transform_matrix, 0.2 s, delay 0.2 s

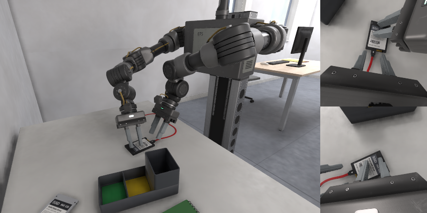R 645 58 752, 16 53 -83, 96 -28 0, 28. L 555 69 767, 52 -4 -85, -8 -100 0, 40. Camera 951 549 1149, -61 -69 -39, -75 66 0
right matrix: 0.238 0.959 0.157 0.645 0.796 -0.285 0.534 0.058 0.557 -0.002 -0.831 0.752; gripper: 0.028
left matrix: 0.848 -0.081 0.524 0.555 -0.071 -0.997 -0.040 0.069 0.526 -0.004 -0.851 0.767; gripper: 0.040

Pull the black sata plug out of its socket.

right matrix: 0.243 0.958 0.153 0.646 0.802 -0.287 0.524 0.055 0.545 -0.005 -0.838 0.737
left matrix: 0.849 -0.072 0.524 0.567 -0.063 -0.997 -0.034 0.069 0.525 -0.004 -0.851 0.750
